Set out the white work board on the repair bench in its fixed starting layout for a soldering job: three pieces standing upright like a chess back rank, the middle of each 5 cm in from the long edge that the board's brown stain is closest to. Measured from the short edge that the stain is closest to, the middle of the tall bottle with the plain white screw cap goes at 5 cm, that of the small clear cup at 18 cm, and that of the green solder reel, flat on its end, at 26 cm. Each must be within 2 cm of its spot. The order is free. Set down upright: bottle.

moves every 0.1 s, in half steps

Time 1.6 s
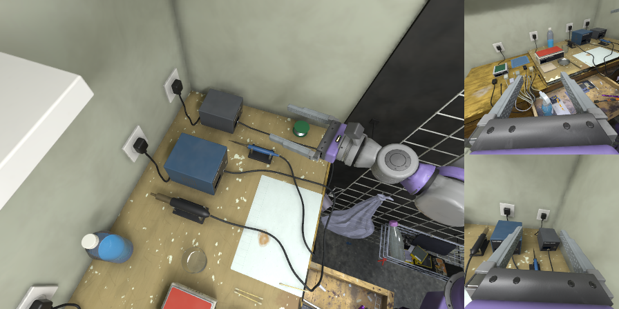C562 R528624338420517557556487582080e642560243 L553630133425528559563504578080e616563181

R528552540497532519500
R532552543495534517500
R537554544492534514500
R539558544489534508500
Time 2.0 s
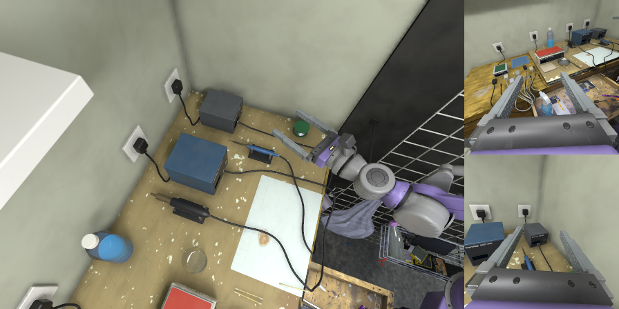C562 R534634346433511574574497568080e632562251 L553630133425528559563504578080e616563181

R536558542487536506500
R534558539485536505500
R533558537482534501500
R535556534482534499500
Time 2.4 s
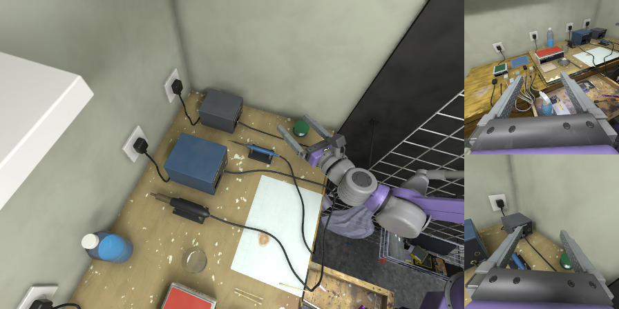C562 R543649356457519588590507543080e623566257 L553630133425528559563504578080e616563181

R534556532481534497500
R532554531479532496500
R530552529479532494500
R532550529478532492500
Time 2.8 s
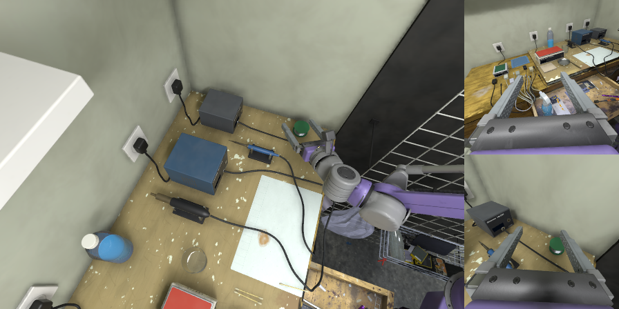C562 R550661362480534592598509518080e617570261 L553630133425528559563504578080e616563181

R529550527476530492500
R529548525476528492500
R529546523476526492500
R526542520479524494500
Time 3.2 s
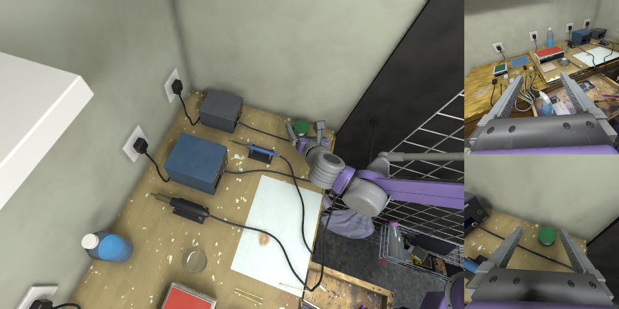C562 R556670367499549587600505499080e613573266 L553630133425528559563504578080e616563181

R521534516480520493500
R514524512485514495500
R509516506491510498500
R505508503496506499500
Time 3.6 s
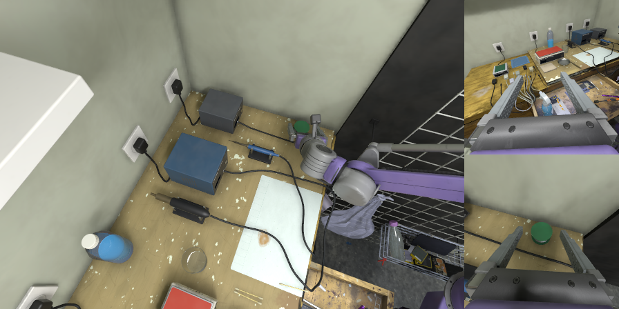C562 R559676370511558580599501486080e610576269 L553630133425528559563504578080e616563181

R502502502
hold
hold
R500502502
R500512510
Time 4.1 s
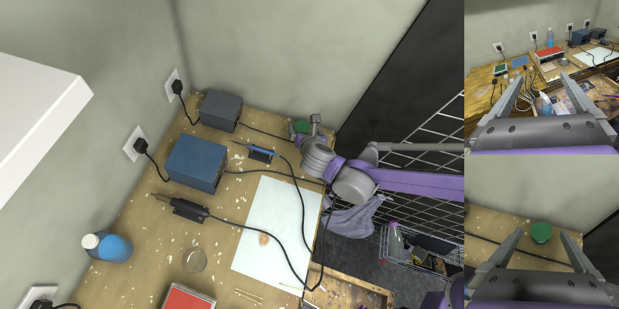C562 R559676370511559580599500486080e610577270 L553630133425528559563504578080e616563181

R502524520500500500486
R503530526
R504530524500500500460
R503524518500500500460
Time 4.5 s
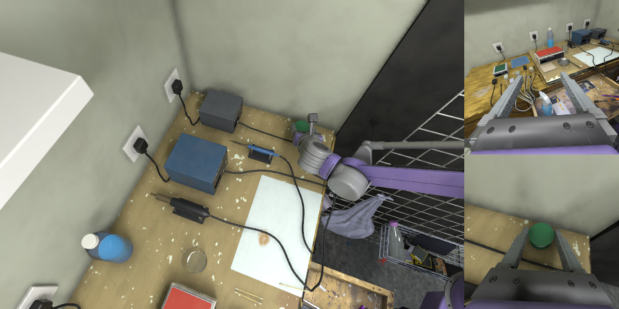C562 R560682375512559580599500486053e607581274 L553630133425528559563504578080e616563181

R502516512500500500460
R502516510498500500490
R502518510498500500490
R502518510498500500490
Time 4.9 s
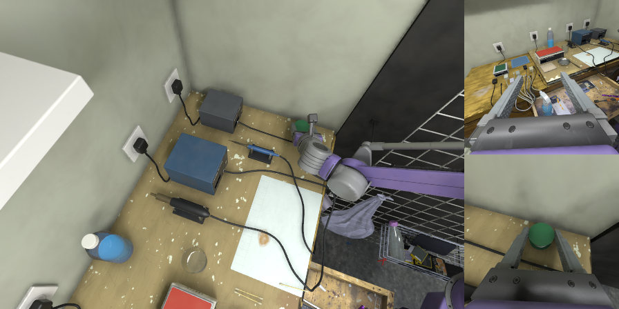C562 R560682376511557581599500486053e607581275 L553630133425528560563504578080e616563181

R501516508
hold
hold
R499502508496496501500
R497484505496492501500
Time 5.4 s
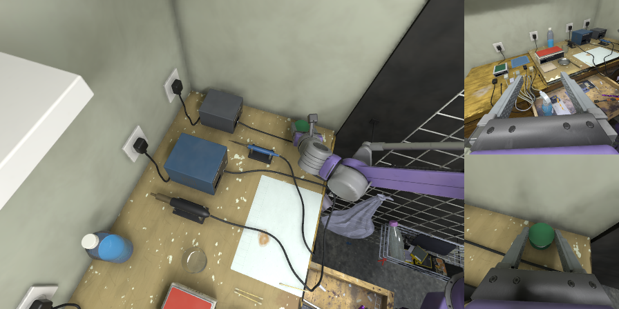C562 R560682376510558581599500487053e607581275 L553630133425528560563504578080e616563181

R491454494498484500500
R483432473500476500500
R472434446500468500500
R460448426500466500500
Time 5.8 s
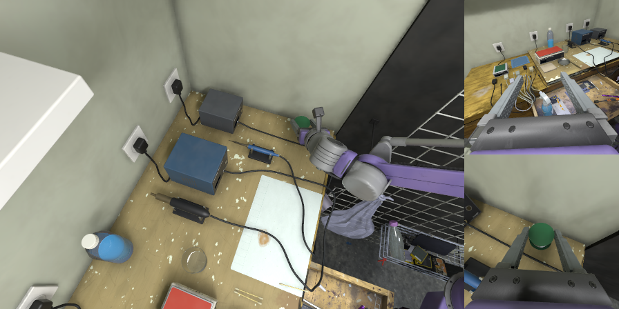C562 R556671370496559581600500504053e616572266 L553630133425528559563504578080e616563181

R451468413500468502500
R448484406500468502500
R449494402500470500500
R451498401500472500500
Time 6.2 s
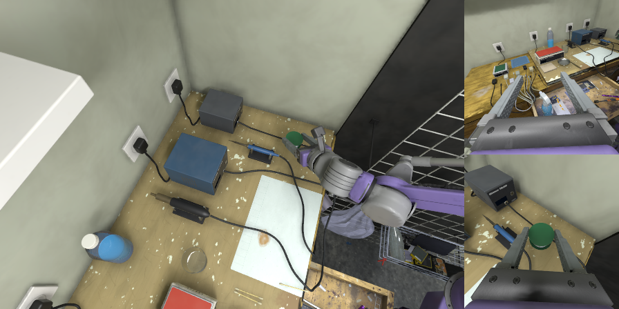C562 R547666353479559578597501525053e622566257 L553630133425528559563504578080e616563181

R450500404500470502500
R450504404500470502500
R455518411500470500500
R461532422500470500500
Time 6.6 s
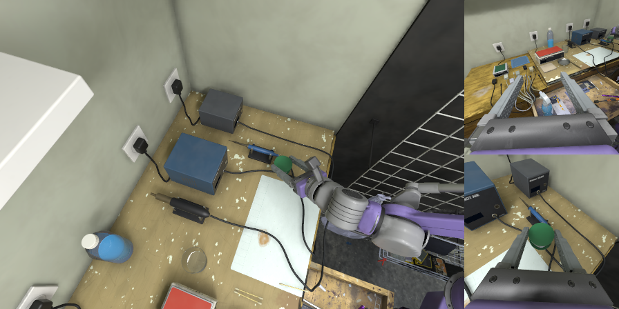C562 R535668329460558571587501549053e624565252 L553630133425528559563504578080e616563181

R471542442498472500500
R481546465498478500500
R491538483498486500500
R497526492500492500500
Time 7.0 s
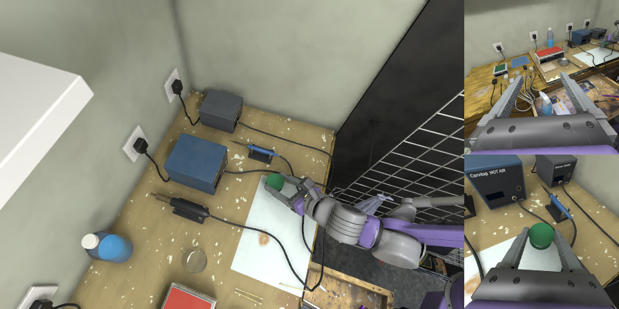C562 R530677320449558563578502562053e619567254 L553630133425528559563504578080e616563181

R500512498500496500500
hold
hold
hold
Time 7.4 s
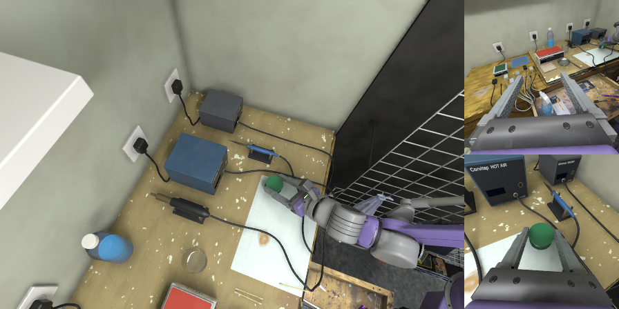C562 R530678320447558562577502564053e618568255 L553630133425528559563504578080e616563181

R500508498
R501514494
R501516494
R501514494
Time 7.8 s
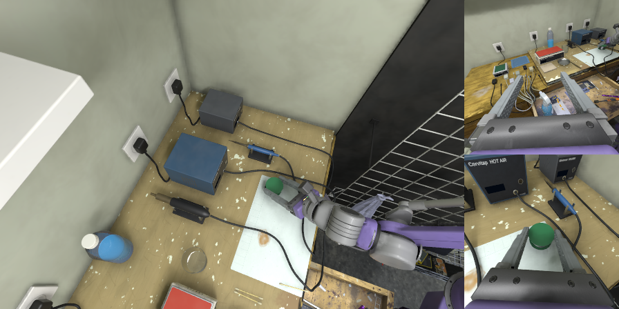C562 R530680319447558562577502564053e616569255 L553630133425528559563504578080e616563181

R501510496
R499508496
R500504498
hold
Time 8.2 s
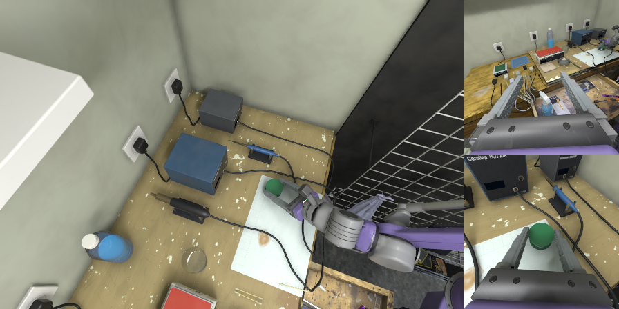C562 R530682319448558563577501564053e614570256 L553630133425528559563504578080e616563181

hold
R500504500498500500512
R500504498
hold
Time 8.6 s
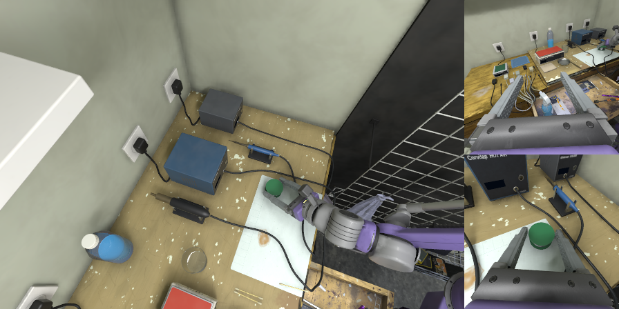C562 R530682318447558562577501564064e614570256 L553630133425528559563504578080e616563181

hold
hold
hold
R504484497
R505464493500500500515
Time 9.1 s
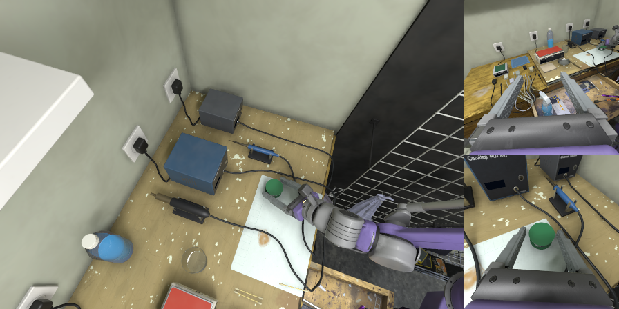C562 R530681318447558562577502564065e615569255 L553630133425528559563504578080e616563181

R507442482
R501426471500498500500
R479432453500492500500
R456450437502486500500
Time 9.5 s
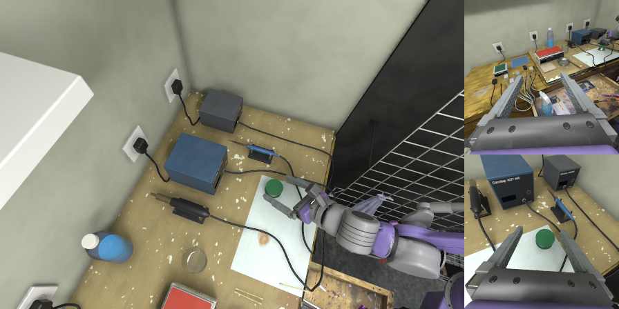C562 R529667312446559560575502566080e629563248 L553630133425528559563504578080e616563181

R438474428502482502500
R429492426502480502500
R425500426500480502500
R425502426500482502500
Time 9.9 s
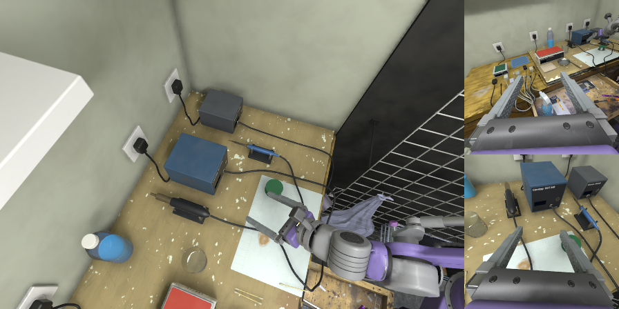C562 R514664296438558553565501576080e627563247 L553630133425528559563504578080e616563181

R427502426502482500500
R427502424502480500500
R425504426500480502500
R424504429500480502500
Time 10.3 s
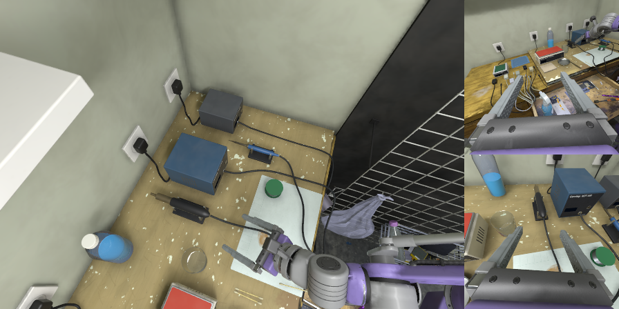C562 R500664281432557546556500583080e618566246 L553630133425528559563504578080e616563181

R427506434500480500500
R431510444500482500500
R440512460500484502500
R451514475500486502500
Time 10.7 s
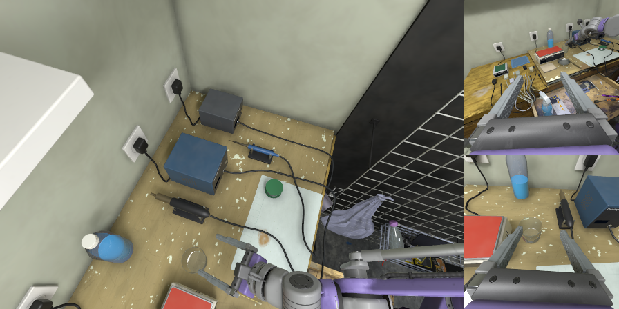C562 R483666267425556535543500590080e609571245 L553630133425528559563504578080e616563181

R465512488500490500500
R477508498500494500500
R488504502
hold
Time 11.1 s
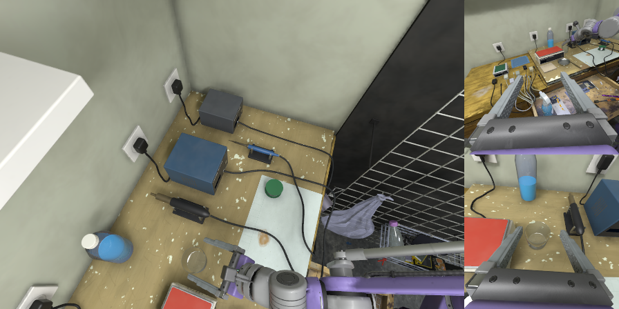C562 R477668266423556532538500592080e605573245 L553630133425528559563504578080e616563181

hold
R494512499
R485524497
R479534498
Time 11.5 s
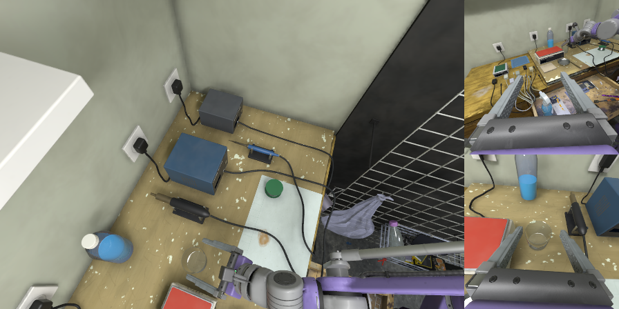C562 R476670266423556532538500593080e603575245 L553630133425528559563504578080e616563181

R476540502
R479536506
R483528507500500500494
R489520504
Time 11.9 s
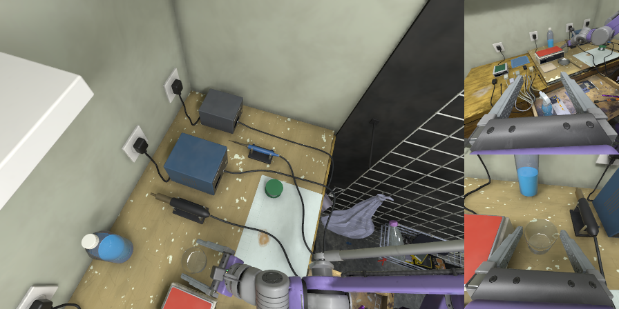C562 R471678266423556532538500593080e596581245 L553630133425528559563504578080e616563181

R492514503
R496508503500500500496
hold
hold
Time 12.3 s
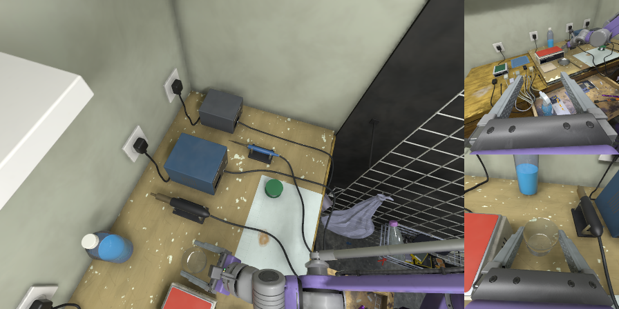C562 R470680267423556532538500593070e594582245 L553630133425528559563504578080e616563181

R500500500500500500494
hold
R500500500500500500494
hold
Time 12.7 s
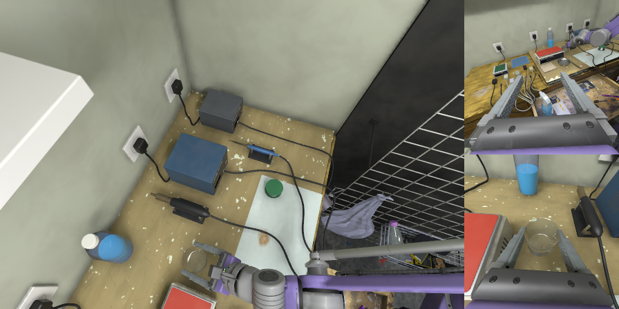C562 R470680267423556532538500593062e594582245 L553630133425528559563504578080e616563181

hold
R500500500500500500494
hold
hold
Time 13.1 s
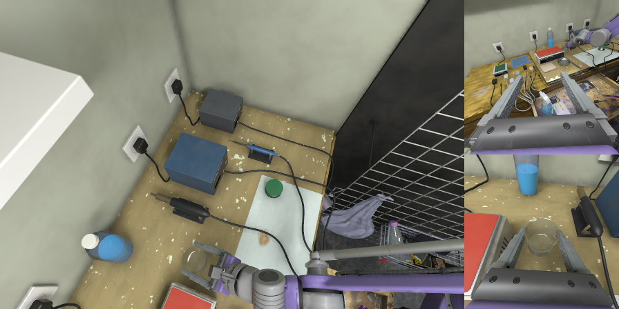C562 R470680267423556532538500593061e594582245 L553630133425528559563504578080e616563181

R502484502500504500500
R507468505500510500500
R523452516500518500500
R542446531500526500500
